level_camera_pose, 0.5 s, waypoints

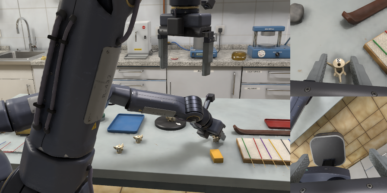R 88 142 640, 0 100 0, 74 0 -68, 110. L 259 477 941, 52 68 51, 70 0 -72, 41. Camera 506, -1 32 95, 100 3 0
R522536410500600500574500432110 L565619485552568551570500428041

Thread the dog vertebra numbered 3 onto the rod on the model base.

R522535410500600500574500432110 L553608478537568563586500449032
